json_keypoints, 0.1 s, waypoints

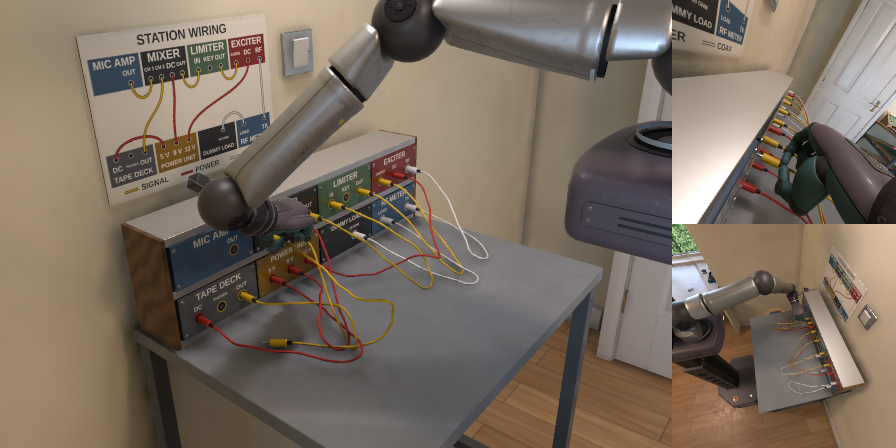R 632 125 128, 26 -31 -91, -3 -95 32, 0, tips 17 37 106, 19 52 108, 6 45 62, -10 43 55, -22 42 50. Base. Camera -76 785 594, 61 -68 -41, -76 -65 -3
{"arm": {"points": [599.8, 162.1, 237.6, 631.8, 134.1, 125.0, 631.2, 115.2, 131.3], "thumb": [16.6, 37.5, 106.5], "index": [19.3, 52.2, 108.5], "middle": [6.1, 44.7, 62.5], "ring": [-10.1, 43.0, 55.3], "little": [-22.0, 42.0, 50.5]}, "base": [0.0, 0.0, 0.000]}

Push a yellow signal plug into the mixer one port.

{"arm": {"points": [602.5, 161.8, 238.4, 634.9, 134.0, 125.7, 634.2, 114.8, 132.1], "thumb": [20.5, 59.6, 91.5], "index": [23.7, 31.6, 91.5], "middle": [6.1, 45.3, 61.9], "ring": [-10.6, 43.1, 55.6], "little": [-21.1, 41.1, 51.3]}, "base": [0.6, 0.0, 0.000]}
